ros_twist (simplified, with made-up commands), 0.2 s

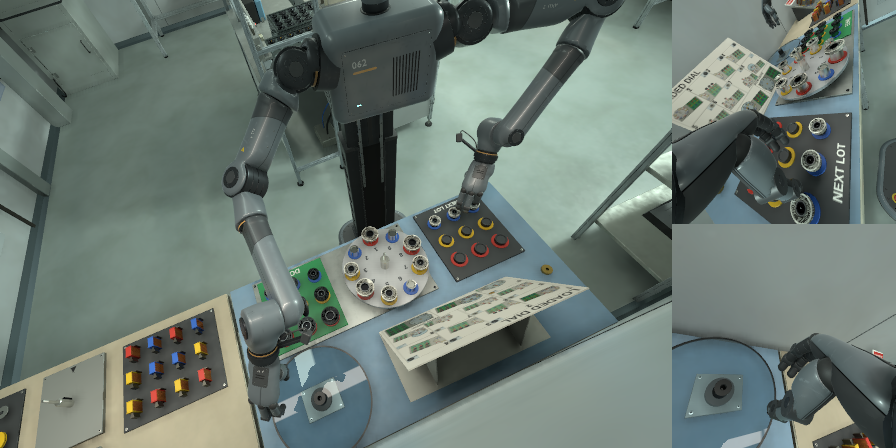R 696 -451 123, -1 1 -100, 90 -43 -1, 46, tips 16 16 124, 26 77 124, 6 78 125, -13 40 66. L 296 202 60, 0 0 -100, -78 63 0, 53, tips 17 -12 123, 27 -81 124, 6 -82 124, -13 -40 67. Base. Camera 829 -240 932, -55 2 -83, 24 96 -14

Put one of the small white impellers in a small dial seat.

right_twist: {linear: {x: 0.000, y: 0.000, z: 0.000}, angular: {x: 0.00, y: 0.00, z: 0.00}}
right_gripper: {position: 0.046}
right_thumb: {thumb_x: 0.000, thumb_y: 0.000, thumb_z: 0.000}
right_index: {index_x: 0.000, index_y: 0.000, index_z: 0.000}
right_middle: {middle_x: 0.000, middle_y: 0.000, middle_z: 0.000}
right_ring: {ring_x: 0.000, ring_y: 0.000, ring_z: 0.000}
left_twist: {linear: {x: -0.045, y: 0.160, z: -0.101}, angular: {x: 0.02, y: 0.01, z: -0.05}}
left_gripper: {position: 0.053}
left_thumb: {thumb_x: 0.000, thumb_y: 0.000, thumb_z: 0.000}
left_index: {index_x: 0.000, index_y: 0.000, index_z: 0.000}
left_middle: {middle_x: 0.000, middle_y: 0.000, middle_z: 0.000}
left_ring: {ring_x: 0.000, ring_y: 0.000, ring_z: 0.000}
cmd_vel: {linear: {x: 0.000, y: 0.000}, angular: {z: 0.00}}
